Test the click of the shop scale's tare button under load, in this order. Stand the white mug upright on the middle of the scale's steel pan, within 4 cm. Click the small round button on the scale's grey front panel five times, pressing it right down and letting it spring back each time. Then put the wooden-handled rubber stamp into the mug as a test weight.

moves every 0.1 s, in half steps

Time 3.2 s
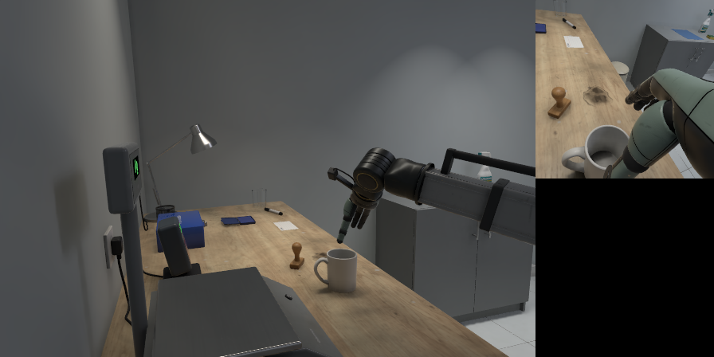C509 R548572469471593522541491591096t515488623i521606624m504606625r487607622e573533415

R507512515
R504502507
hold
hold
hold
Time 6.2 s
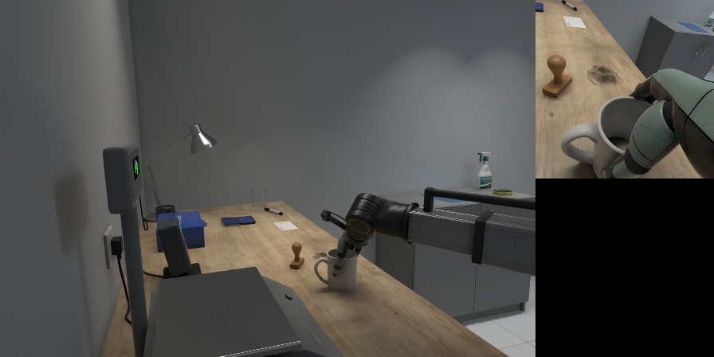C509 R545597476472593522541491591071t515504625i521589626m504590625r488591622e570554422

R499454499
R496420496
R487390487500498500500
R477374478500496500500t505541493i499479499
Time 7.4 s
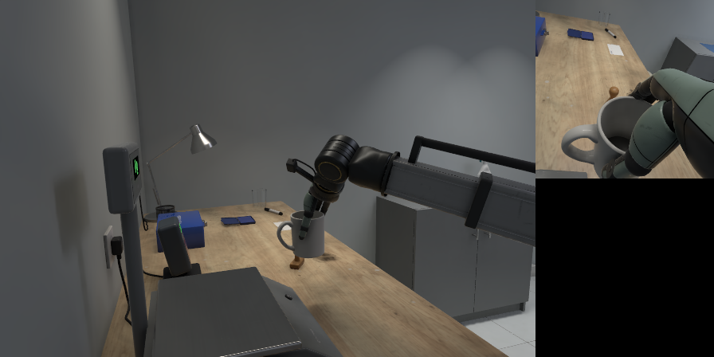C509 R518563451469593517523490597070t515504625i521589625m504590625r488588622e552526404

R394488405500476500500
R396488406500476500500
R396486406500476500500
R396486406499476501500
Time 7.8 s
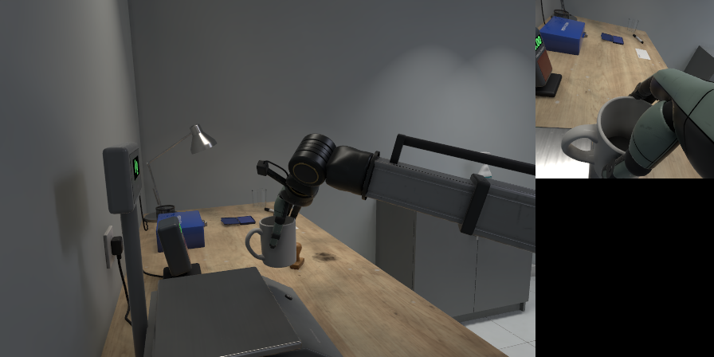C509 R500562435467594513510490599070t515504625i521589625m504590625r488588622e540524392

R396486406499476501500
R396490406499478501500
R400498410499480501500
R407512415499482501500
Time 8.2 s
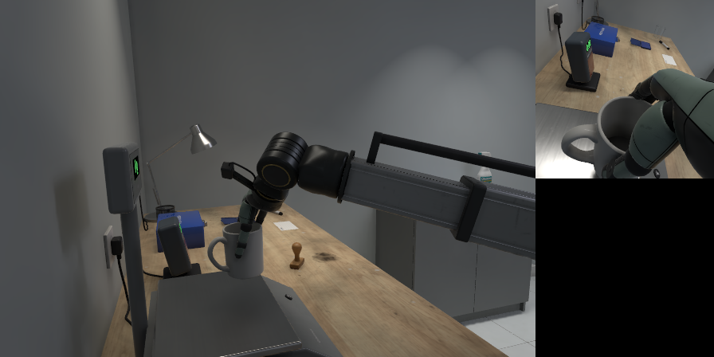C509 R482560419466594508497490599070t515504625i521589625m504590625r488588622e527523381

R424522431499486501500
R447524451
R470520473500496500500
hold
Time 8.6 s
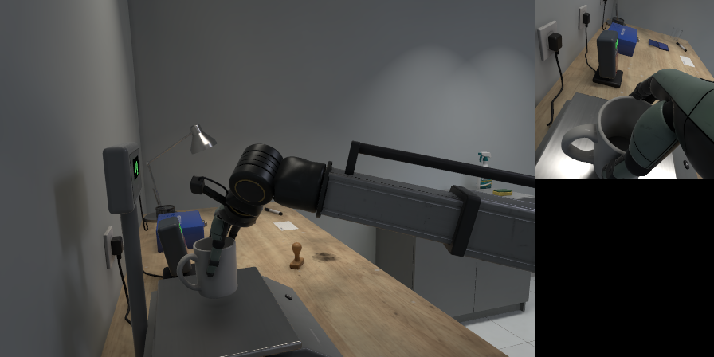C509 R471565409465593506491490599070t515504625i521589625m504590625r488588622e519526374

hold
Rt505541493i498479499
hold
hold
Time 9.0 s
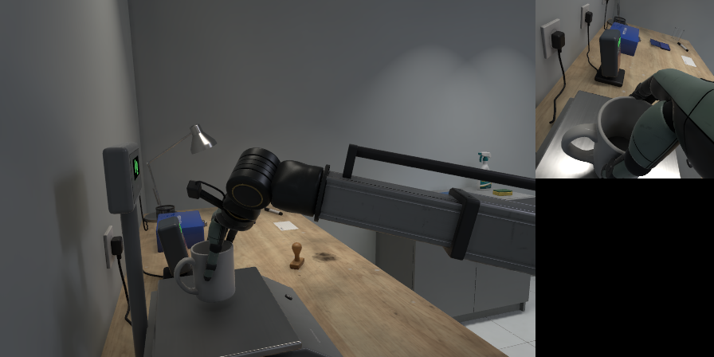C509 R470565409465594506490490599070t516504625i520589625m503590625r488588622e518527374

hold
hold
R503494503
hold
hold
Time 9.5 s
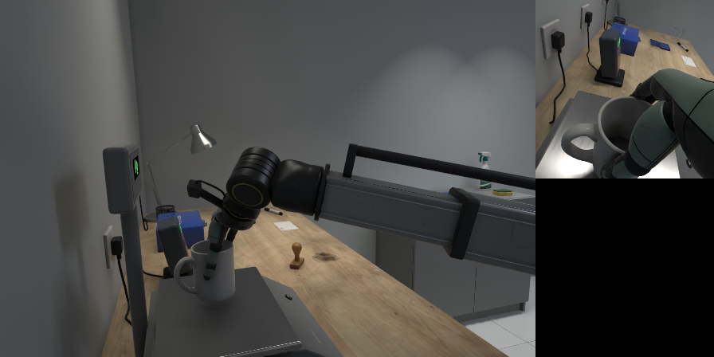C509 R470565409465594506490490599070t516504625i520589625m503590625r488588622e518527374

hold
R503502503
R503508503t502541493i500478499
R503516503
R503520500
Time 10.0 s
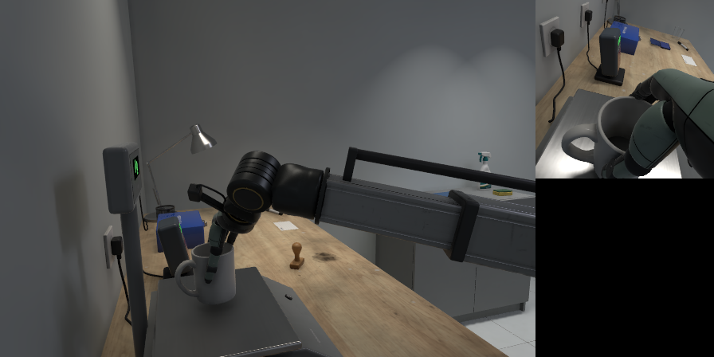C509 R470567409465594506490490599070t515504625i521589625m503590625r488588622e518528374

R503520500
R501518501t502531496i500484500m501492499
Rt501511500i500494500m500497500
R503504503t501500500i500501500m500501500
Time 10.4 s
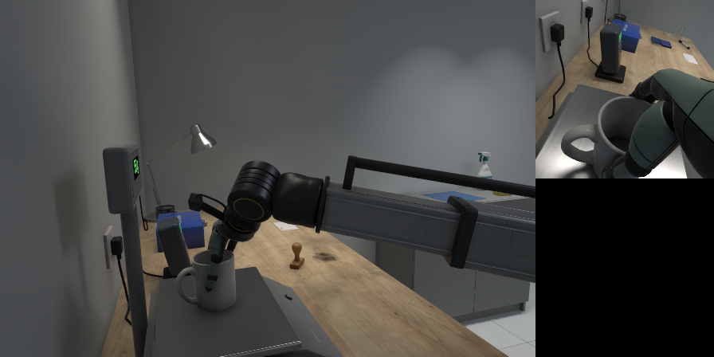C509 R470570409465593506490490599072t515503625i521589625m504590625r488588622e519531374

Rt500500501r500501500
Ri500501500m500501500r500502500
Rt500501500m500501500
Rt500499500i500502500m500503500r500504500
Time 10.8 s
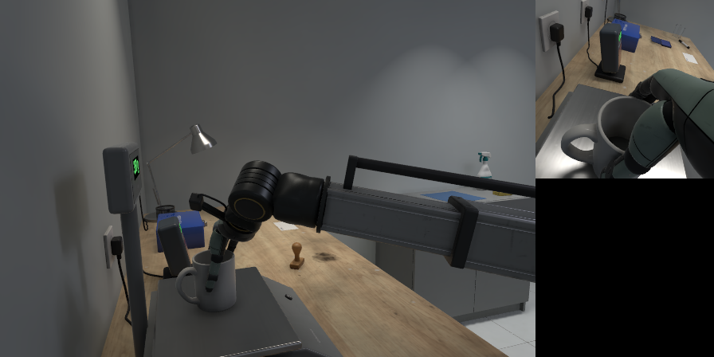C509 R471570409465594506490490599076t515501625i521592625m504592625r488589622e519531374

Rt500493499i500508500m500507500r500509500
Rt500491499i500509500m500507500r500509500
Rt500494499i500507500r500506500
Rt500499500i500502500
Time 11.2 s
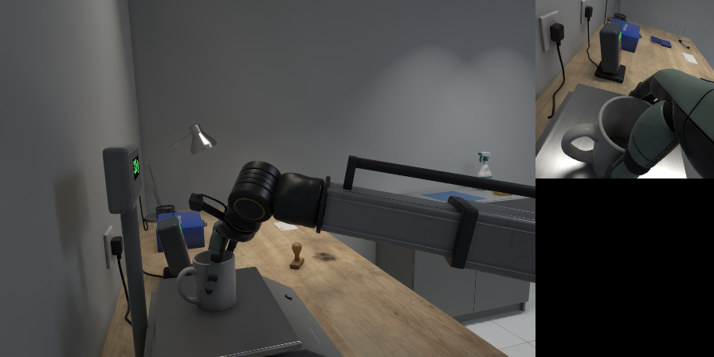C509 R471570409465594506490490599093t515493624i521602625m504599625r487599622e519531374

R501498501i500498501
hold
Ri500497501
hold
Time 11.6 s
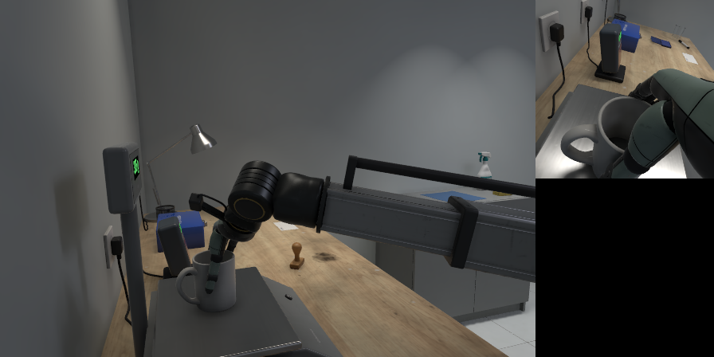C509 R471570409465594506490490599091t515494625i521601625m504599625r487599622e519531374

Ri500497500
hold
R503492500t500496499i500503500m500504500r500505500
R507482501t500494499i500505500m500507500r500507500
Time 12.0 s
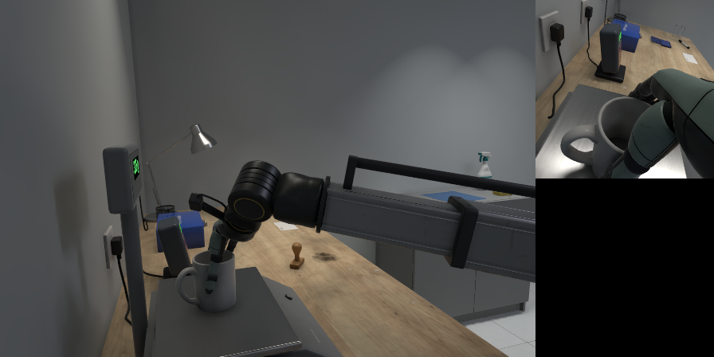C509 R471570409465594506490490599095t515492624i521602625m503602626r487602622e519531374

R517460500t500494499i500506499r500506500
R527434498i500504498
R538420504501496501500i500502499
R550422512504490499500
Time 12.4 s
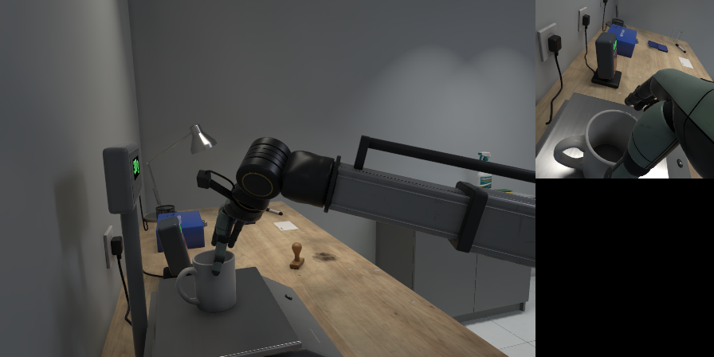C509 R475560409465593506489490599096t515488623i521603625m503606626r487607622e522524373

R558444526510482498500
R565470539516474496500i500503499
R570490552518466496500
R574500559521462496500
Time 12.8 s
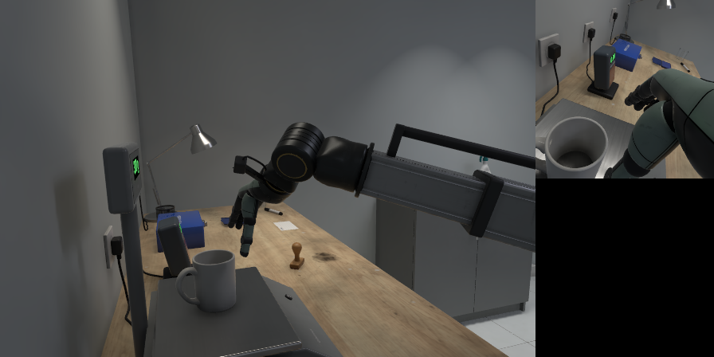C509 R486555415466594508474482595096t515488623i521604625m503606625r487607622e535520378

R577504561523460494500
R578504563523460494500
R580506561523460494500
R580510561521462496500
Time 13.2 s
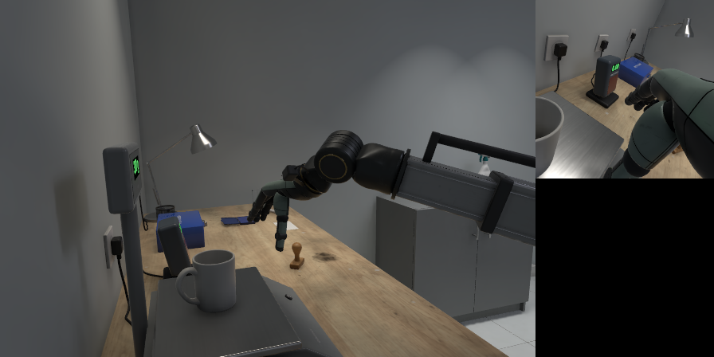C509 R498556425467594512452472583096t515488623i521604625m504606625r487607622e551523387

R580528553521464496500
R580554542518468496500
R572576523514476497500
R559590505
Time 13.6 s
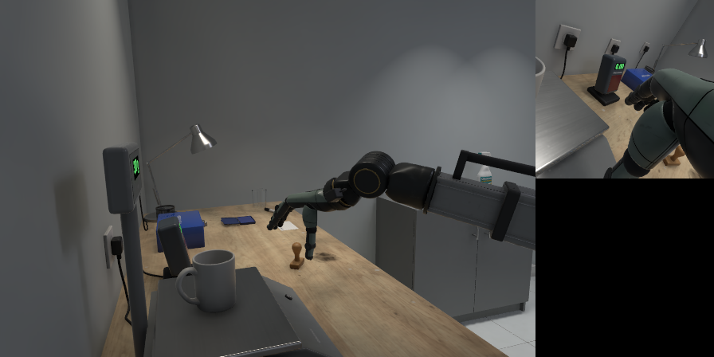C509 R511565432467593516438465570096t515488623i521604625m504606625r487607622e567532395

R544584495503494500500
R528566491
R517540494
R508518497500500500500
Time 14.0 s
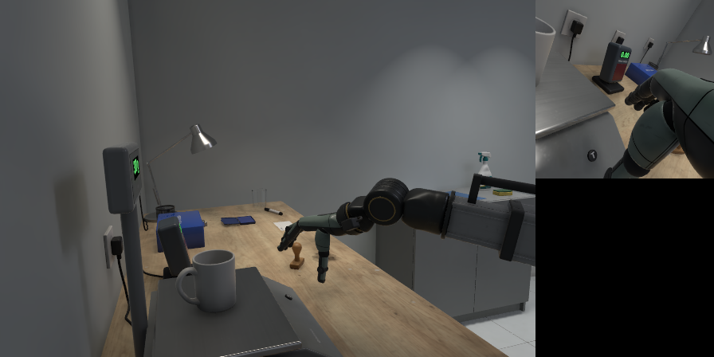C509 R515576430466593516436465569096t515488623i521604625m504606625r487607622e574542393

hold
hold
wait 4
Rt501500500i500502499
Rt519510503i501509496m500504499r500501499
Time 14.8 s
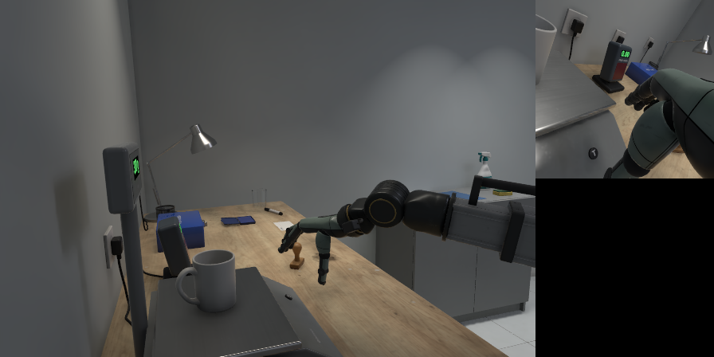C509 R515576430466593516436465569096t516488623i521604625m503606625r487607622e574543393

Rt549540496i503520490m501517496r499509497
Rt558570478i505534478m501531489r498520491
Rt534587459i505531477m501534485r497524487
Rt492579455i503519484m500524486r497522485
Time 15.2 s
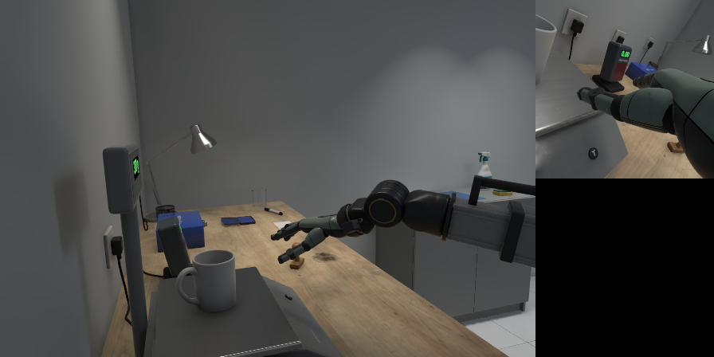C509 R515576430466593516436465569054t580570594i526635606m504643612r485630611e574543393

Rt477549470i501509491m500513489
Rt482520488i500504496m500507493
Rt496500501i496490509m500494505r499499501
Rt497485510i491459524m499449521r500477513
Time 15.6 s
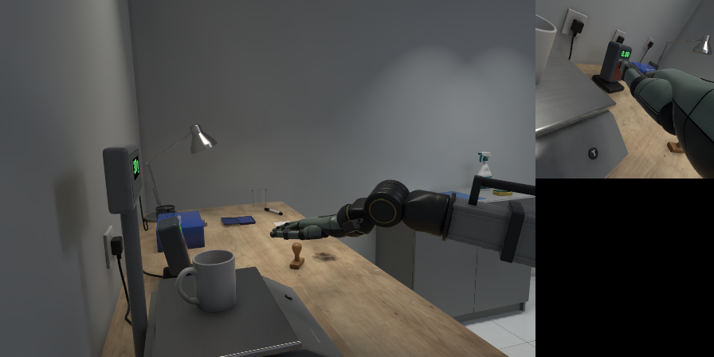C509 R515576430466593516436465569023t558601576i523632609m504645610r483637605e574543393

Rt490471514i491429524m500406502r504427510
Rt478460508i496430511m502412465r507408473
Rt470458496i500450498m503450450r506434448
Rt477471495i501477496m502486468r503476460
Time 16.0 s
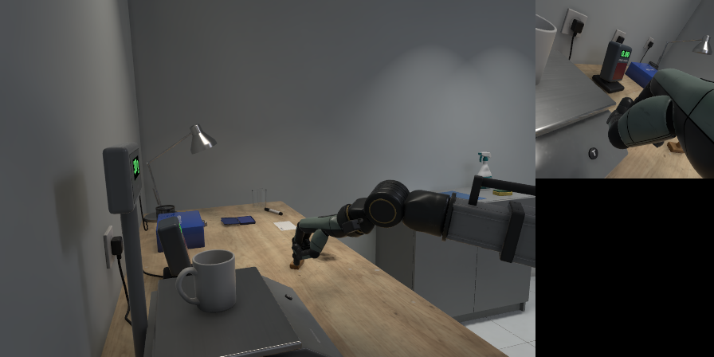C509 R515576430466593516436465569000t531555585i517553626m506545580r490540576e574543393

Rt488486496r501497485
Rt495496496m500499497r500500495
R501502504t497498498r500501495
R500514506i500497499
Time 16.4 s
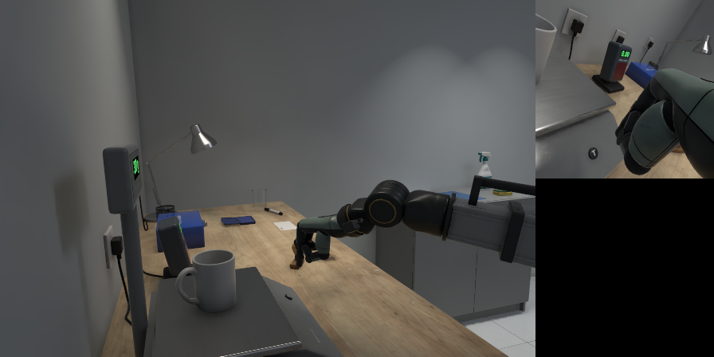C509 R515577430466593516436465569000t522546581i517549625m506543575r490540567e574543393

R496530510t498498500
R490554516
R485574521
R482578519
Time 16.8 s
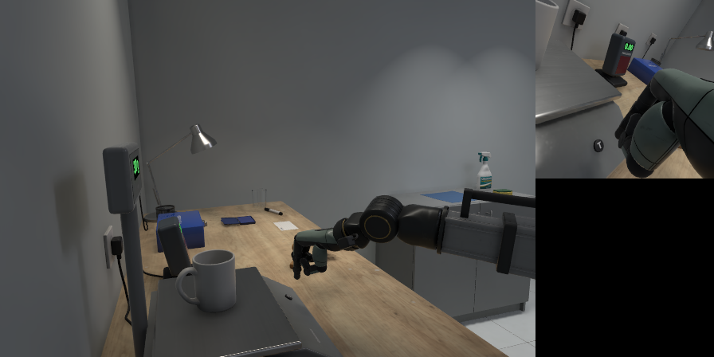C509 R513586433466593516436465569000t521544581i517548624m506543575r490540566e573549395

R480568512
R480552503
R482536499
R487522499
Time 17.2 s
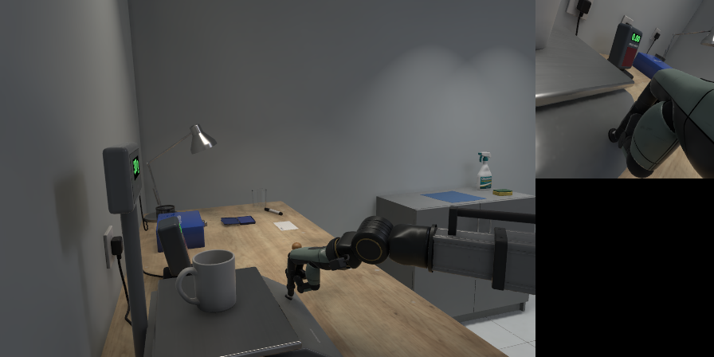C509 R510595433466593516437465569000t521544581i517547624m506543575r490540566e569558396

hold
Ri500501500
hold
hold
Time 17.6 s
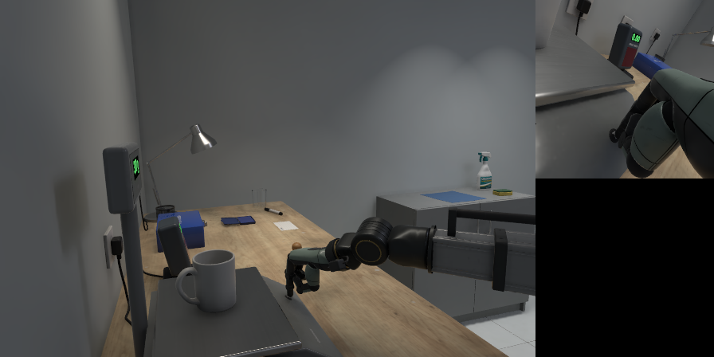C509 R510595433466593517437464569000t521544581i517548624m506543575r490540566e569558396

R506494503i500503501
R511482503i499503501
R513480504i499503501
R509488503i500499500
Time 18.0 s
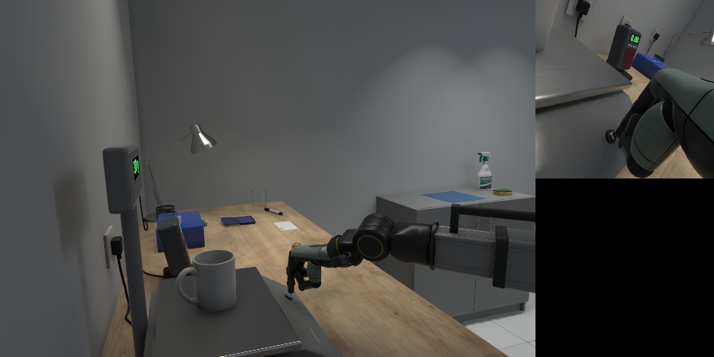C509 R511593433466593516436465569000t521544581i517551625m506543575r490540566e570557396

R499504501i501497499
R490518499
R490518499i500499500
Ri500499500
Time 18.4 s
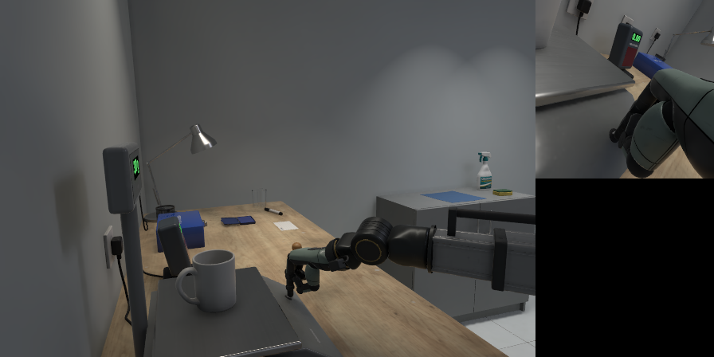C509 R510595433466593516437465569000t521544581i518547624m506543575r490540566e569558396

R497504500i499502501
R499502501i500501500
R506492503
R511482506i499502501
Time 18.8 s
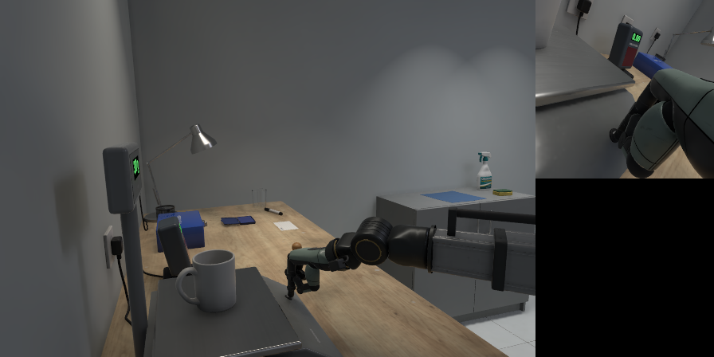C509 R510594433466593516437465569000t521544581i518546624m506543575r490540566e569558396

R513480504
R509488503
R497506500i500501500
R490518499
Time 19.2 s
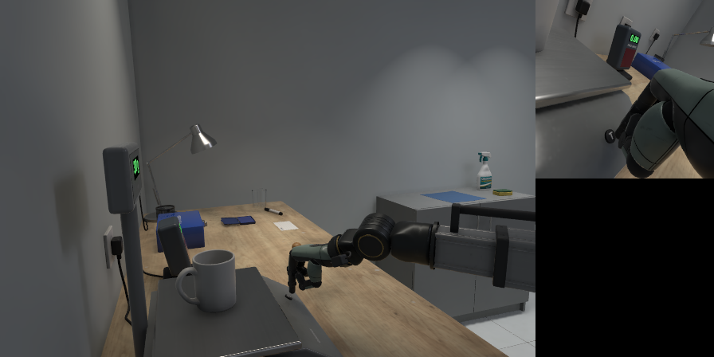C509 R511593433466593516436465569000t521544581i517548624m506543575r490540566e570556396

R490518499
R494510500
Ri499503501
R499502501
R506492503
